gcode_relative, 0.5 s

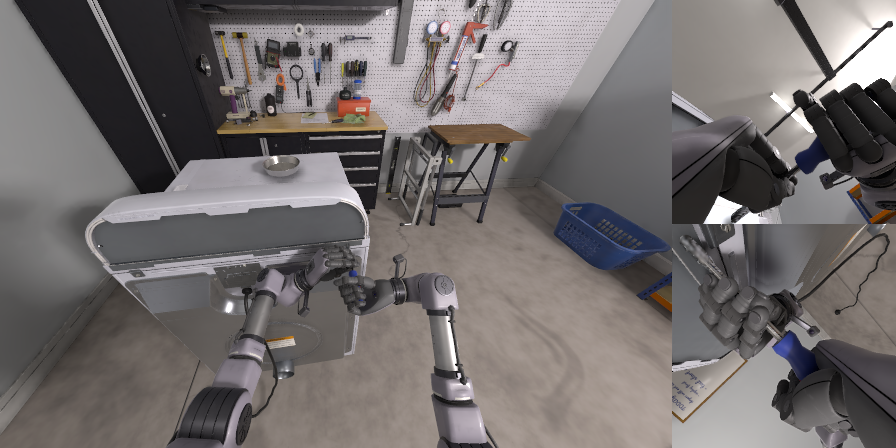R 552 -9 946, -20 72 66, 2 68 -74, 0, tips 27 63 107, 21 40 65, 5 35 61, -11 34 57, -27 35 60. L 647 -52 901, 18 -98 -3, 0 3 -100, 0, tips 14 -45 123, 21 -51 126, 5 -46 124, -11 -51 121, -30 -54 109. Base. Head 0 40. Camera 244 -2 1385, 77 0 -64, 0 -100 0

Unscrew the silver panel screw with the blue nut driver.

T1 G91 G1 X-0.8 Y11.3 Z-30.6 A-26.3 B-3.3 C0.4 S0.0
T1 M100 (index) -0.1 1.9 3.5
T1 M100 (middle) 0.0 -0.6 1.7
T1 M100 (ring) -0.9 1.9 6.7
T1 M100 (little) 0.1 0.9 -8.6
T2 G91 G1 X0.0 Y0.0 Z0.0 A0.0 B0.0 C0.0 S0.2
T2 M100 (index) 0.0 -1.4 1.1
